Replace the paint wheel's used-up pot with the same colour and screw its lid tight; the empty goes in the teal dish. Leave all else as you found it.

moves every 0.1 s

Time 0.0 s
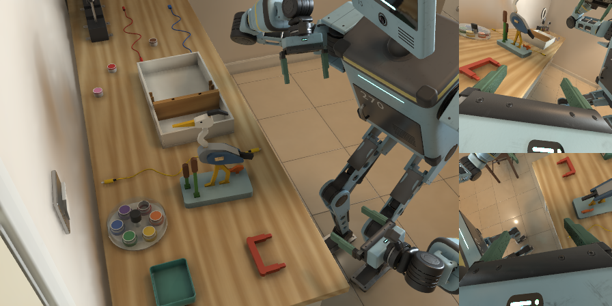C544 R553698529515577439402503479110e508702613 L572738430437517576576491564110e671749424

L500500500500500500460
L500500499499500500460
L500501497497501500460
L501501493495501500460
L501501490492502500500
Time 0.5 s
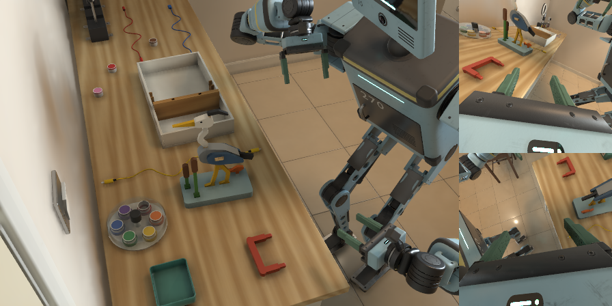C544 R553698529515577439402503479110e508702613 L572738428438521576577495564056e671748423

L501501487488503500500
L501503483486503499500
L502503481484504499500
L502503479483504499500
L501503478482504500500
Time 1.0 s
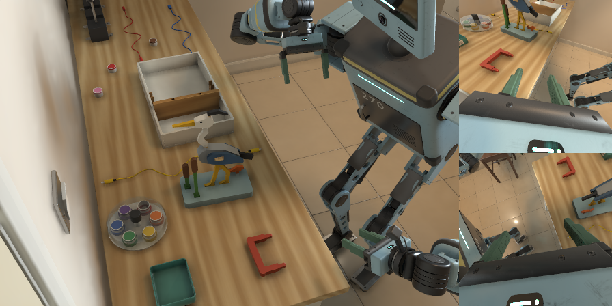C544 R553698529515577439402503479110e508702613 L573739418444543571581512557052e667740418

L501502478482504500500
L502502478482504499500
L502503478482504499500
L501503478482504500500
L501502478482504500500
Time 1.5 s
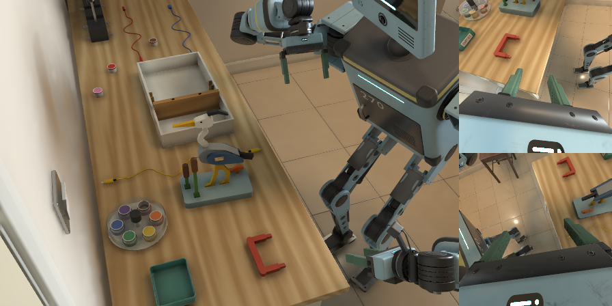C544 R553698529515577439402503479110e508702613 L574741406450565557586528543052e663732414

L501501477482504499500
L501502477482504499500
L502502477482504499500
L502501476482504500500
L501501476482504500500
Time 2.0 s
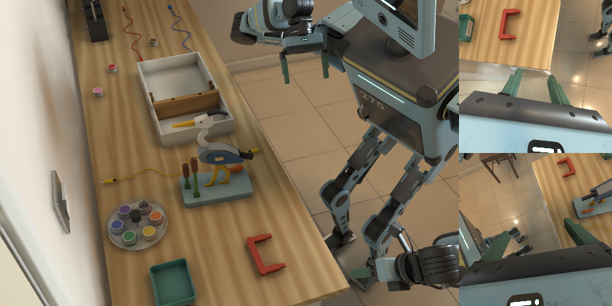C544 R553698529515577439402503479110e508702613 L575742393454582535589539525052e661726411

L501501476482504499500
L501501477482504499500
L501500477482504500500
L501500476482505500500
L501499476482505500500
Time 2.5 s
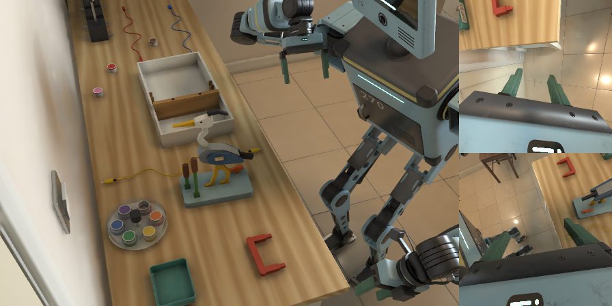C544 R553698529515577439402503479110e508702613 L576742380457590510590543503052e661722410

L501500476482504499500
L500500476482504499500
L500499477482504500500
L501499478483504500500
L501499480485503500500
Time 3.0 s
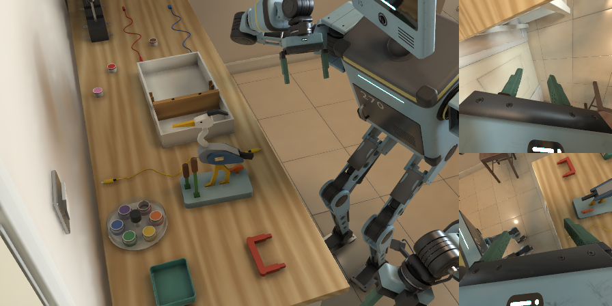C544 R553698529515577439402503479110e508702613 L576742367458589483590539482052e663720409

L500499484488502500500
L500500489491502500500
L500500492494501500500
L500499495497501500500
hold
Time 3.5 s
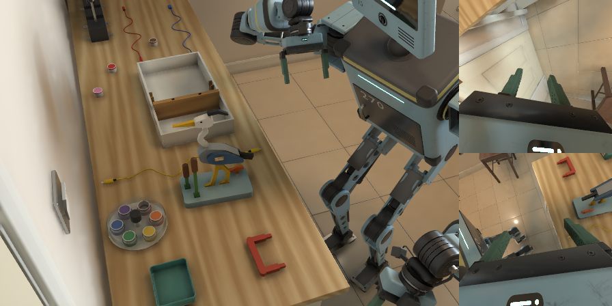C544 R553698529515577439402503479110e508702613 L576741362458587473590536475052e664720409

hold
hold
B501501497
B503502489
B506504478
B510507467
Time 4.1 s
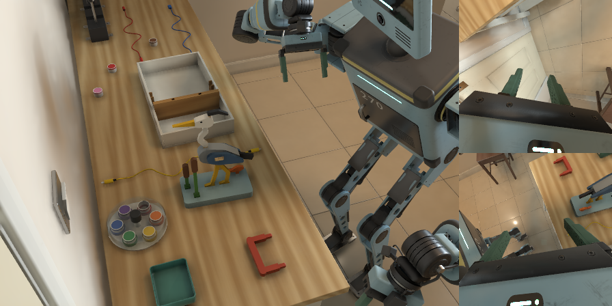C544 R552698532512577438401503484110e510702616 L567741364457587475589536471052e659720407

B513509457
B516510448
B518511441
B520512434
B521513429
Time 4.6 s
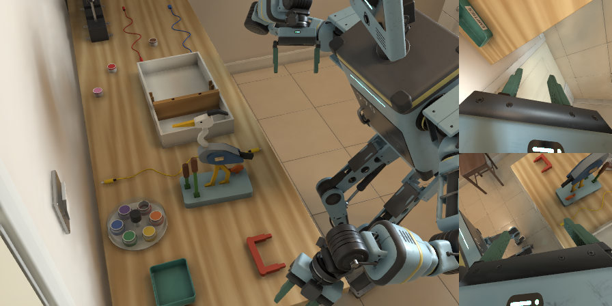C544 R545698541498577437400503506110e522702632 L524741374452587486580536452052e626720397

B522514424
B523515423
B524515421
B524514422
B523514425
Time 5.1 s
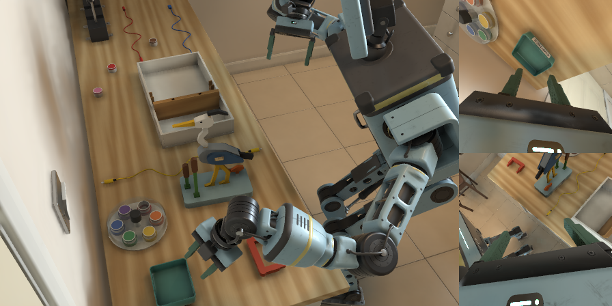C544 R540698556480577440406503535110e544702649 L471741402450587500563536431052e575720394

B521513429
B519512435
B517511442
B515510450
B513508458
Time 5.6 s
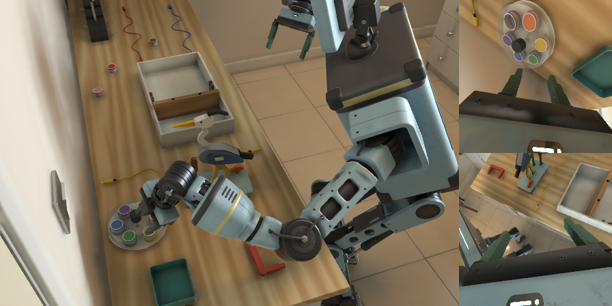C544 R539698568467577446416503555110e566702658 L437741434452587511546536419052e535720403

B509506468
B506504479
B503502490
hold
hold
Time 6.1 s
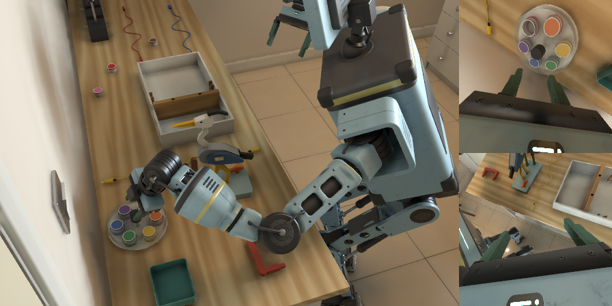C544 R540698571464577448419503559110e572702660 L430741442452587514541536416052e524720408

hold
hold
hold
L500501501499500498500
L499503502498501495500
L498506504497502492500
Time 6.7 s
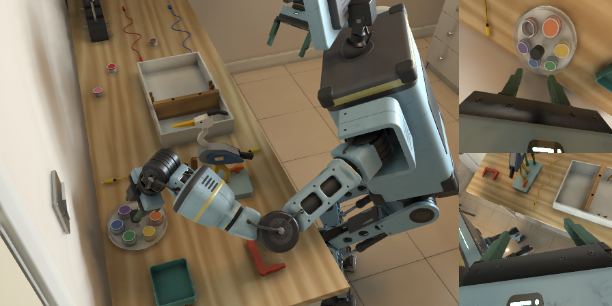C544 R540698571464577448419503559110e572702660 L430742443455588513542533416052e522720409

L498508506496503489500
L498508507495503487500
L498509507495503485500
L498509508495503485500
L497509508494504485500
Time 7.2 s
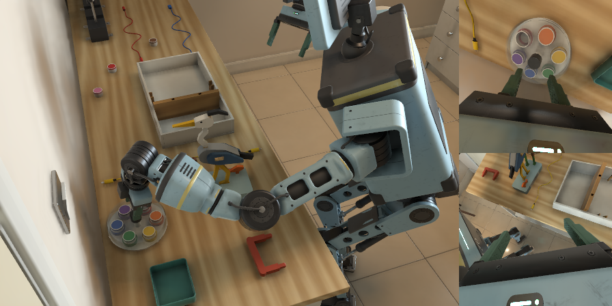C544 R540698571464577448419503559110e572702660 L429746446479598507543516411052e512715423

L498508507494503486500
L499507506496503488500
L499505504497502491500
L499503502497501494500
hold
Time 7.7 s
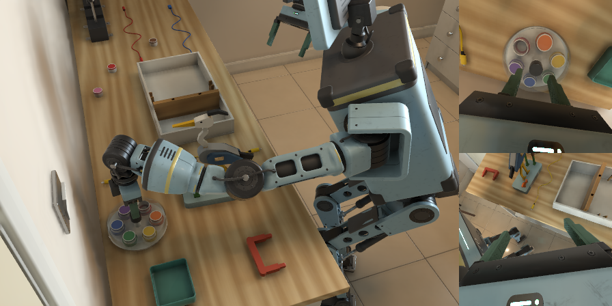C544 R540698571464577448419503559110e572702660 L428750449500600500540500408052e504707439

L500500500
hold
hold
L500506500
L500512500
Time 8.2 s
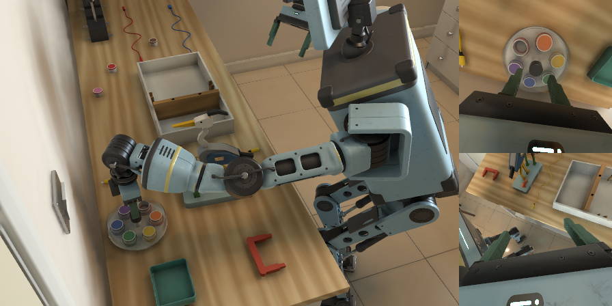C544 R540698571464577448419503559110e572702660 L428750449500600500540500408052e504707439

L501517499
L500519499501500500500
L500519500
L500515501
L500510500
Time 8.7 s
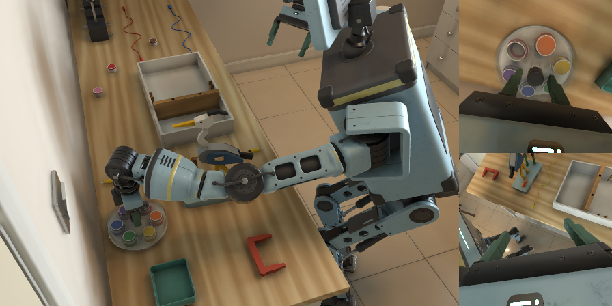C544 R540698571464577448419503559110e572702660 L429759449500600501540500408052e505712439

L500505500
hold
L500501500500500500460
L500501500500500500460
L500501501500500500460
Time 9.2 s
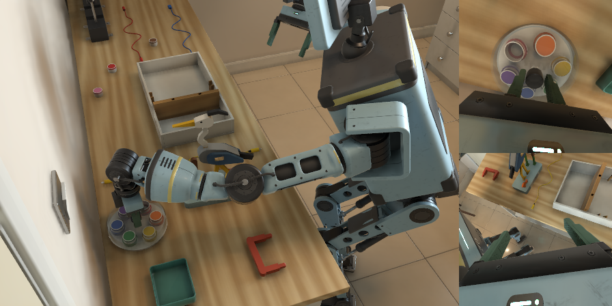C544 R540698571464577448419503559110e572702660 L429761448500600500540500408039e505712439

L500501500500500500467
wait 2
L500502500
L500504500
L500506500500497500500
L500507500500492500500
L500508500500484499500
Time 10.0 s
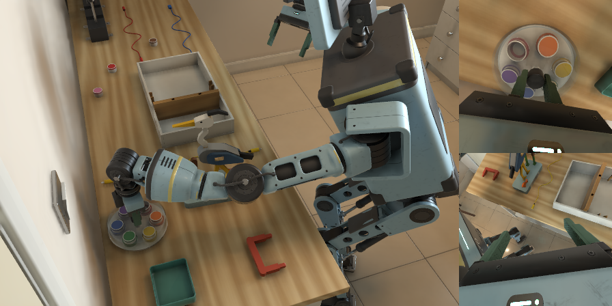C544 R540698571464577448419503559110e572702660 L429761449500600500547500412031e505712439

L500508500501477499500
L500509500501471500500
L500509500501465500500
L500508500501461500500
L500508501501460500500
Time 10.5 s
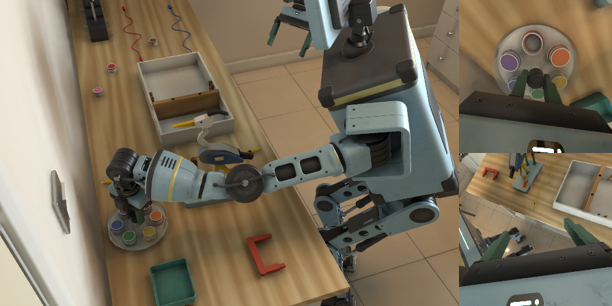C544 R540698571464577448419503559110e572702660 L429761449500600500589500454031e505713440

L500509501501460500500
L499509501501461500500
L499509501501461500500
L499509501501460500500
L499509501501460500500
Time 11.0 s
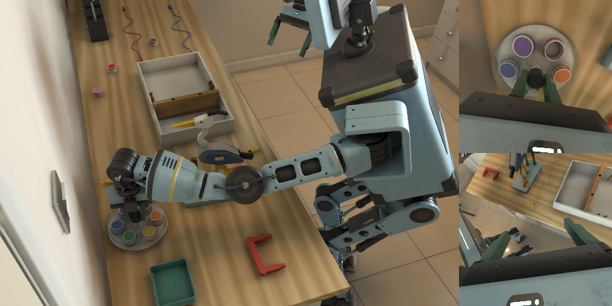C544 R540698571464577448419503559110e572702660 L429761449500600500597500526031e505715441

L498509501501461500500
L498509501501461500500
L498509501501460500500
L498509501501461500500
L498509500501463500500
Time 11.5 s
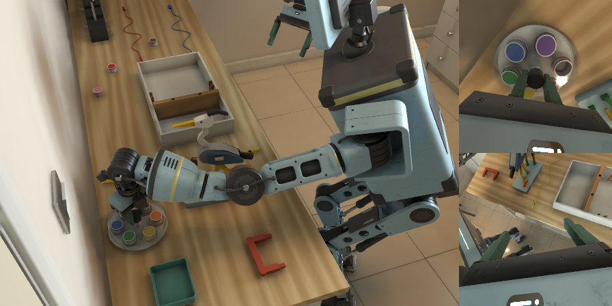C544 R540698571464577448419503559110e572702660 L429761449500600500561500579031e505716443

L497509500501477500500
L497509500501492500500
hold
hold
L497505500
L497502500500499500511
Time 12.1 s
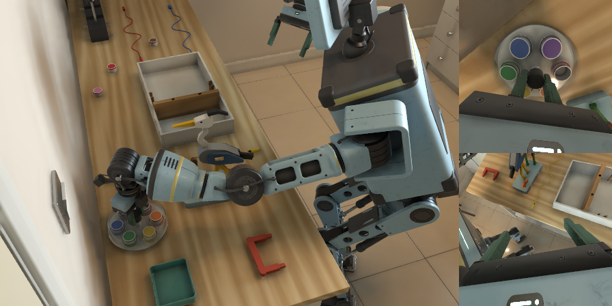C544 R540698571464577448419503559110e572702660 L429761449500600500543500590031e505716443

L497501500
L498501500501500500500
hold
L500500501
L500499501
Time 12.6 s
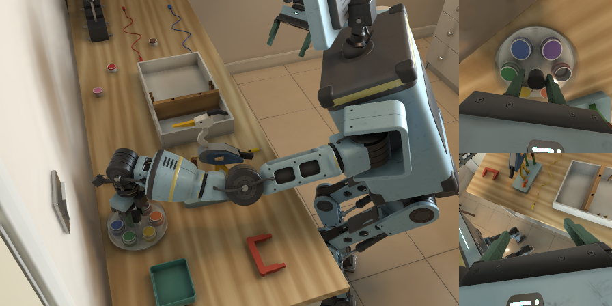C544 R540698571464577448419503559110e572702660 L429761449500600500543500590042e505716443

L500497501500504500500
L500497500500523500500
L500499499500543500500
L500500499500552500500
L500500500500554501500
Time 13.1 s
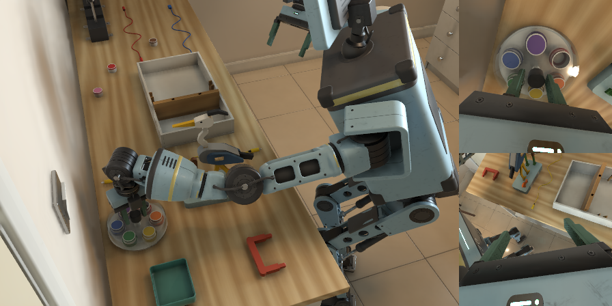C544 R540698571464577448419503559110e572702660 L429760449501600500583499556042e505715443

L500500500500554501500
L500501500500554500500
L500500500500554500500e499494497
L500500500500554500500
L500500500500555500500
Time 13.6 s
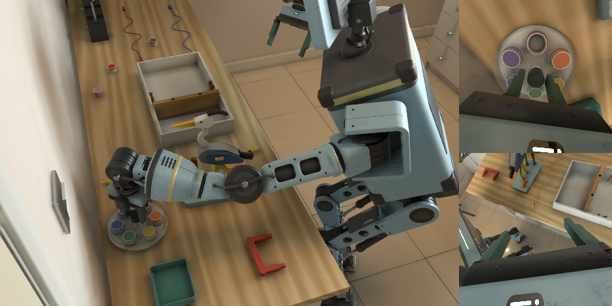C544 R540698571464577448419503559110e572702660 L429760449500600500591500459042e505713441

L500500500500555500500
L500500500500554501500
L500500500500554501500
L500501500500554500500
L500500500500554500500
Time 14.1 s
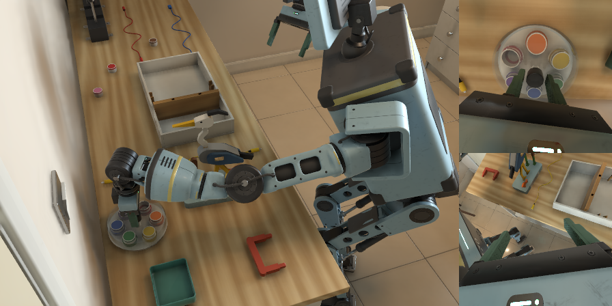C544 R540698571464577448419503559110e572702660 L429760449500600501502501400042e505713440

L500500501500554500500
L500500500499555501500
L500500500500555501500e500496495
L500500500500554500500
L500499499500554500500
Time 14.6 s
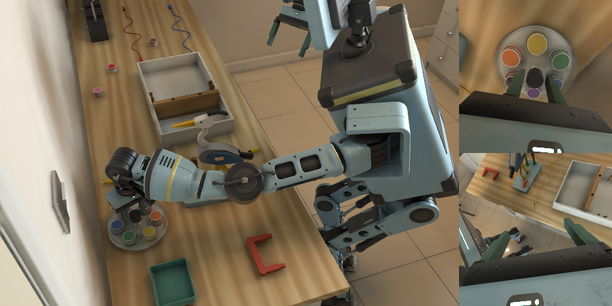C544 R540698571464577448419503559110e572702660 L429760449500600500415500447042e505711439

L500501500500554500500
L500500500500554501500
L500500500500555501500
L500500499499554500500
L500500500499554500500
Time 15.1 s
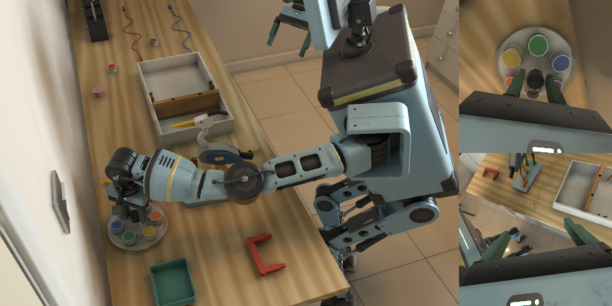C544 R540698571464577448419503559110e572702660 L429760449500600500410500544042e505710439

L500500501500554500500
L500500500500555500500
L500500500500554501500
L500500500500550501500e499497496
L500500500500532500500
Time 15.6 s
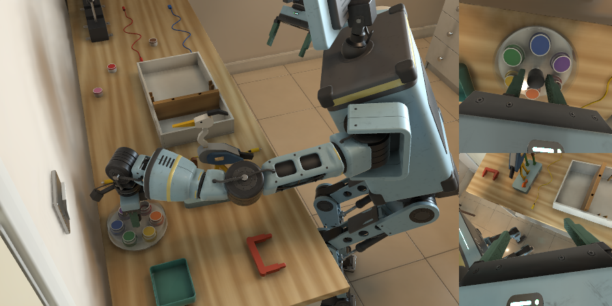C544 R540698571464577448419503559110e572702660 L429760449500600500479500598042e505709438

hold
hold
L500500500500500500460
L500501500500500500460
L500501500500500500461
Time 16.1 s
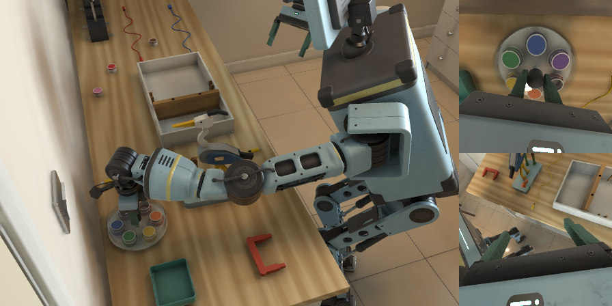C544 R540698571464577448419503559110e572702660 L429760449500600500489500599032e505709438

hold
L500500500500496500500
L500500500500477500500
L500500500500456500500
L500500500500447500500
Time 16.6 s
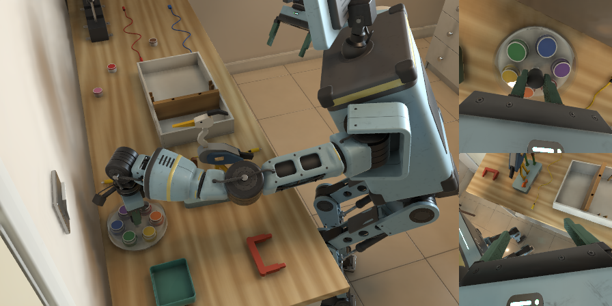C544 R540698571464577448419503559110e572702660 L429760449500600500456500590031e505710438

L500500500500446499500
L500500500501445499500
L500500500500445500500
L500500500500445500500e499499499
L499500500500446500500
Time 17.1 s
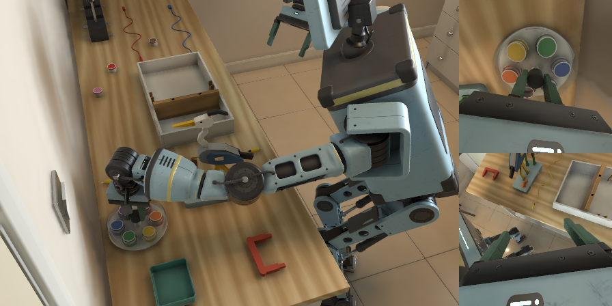C544 R540698571464577448419503559110e572702660 L429760449500600500400500508031e505711438

L499500500500446500500
L499500500501445500500
L499500500501445500500
L499500500501445499500
L499500500501445499500
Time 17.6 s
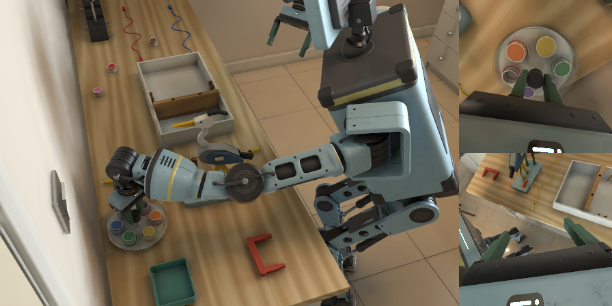C544 R540698571464577448419503559110e572702660 L429760449500600500442500418031e505712439

L500500500501446499500
L500500500501446500500
L500500499501445500500e499500499
L500500499501445500500
L500500499501445500500
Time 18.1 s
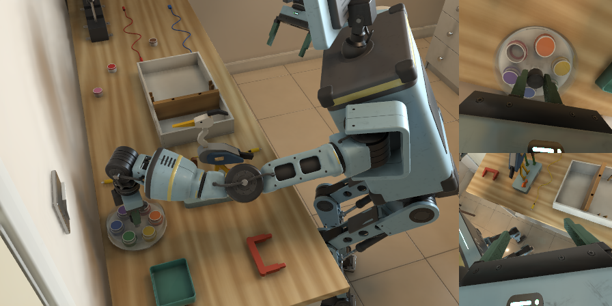C544 R540698571464577448419503559110e572702660 L429760449500600500549500413031e505712440

L500500499501445500500
L500500499501445500500
L500500499501445500500
L500500499501445500500
L501500499500445500500
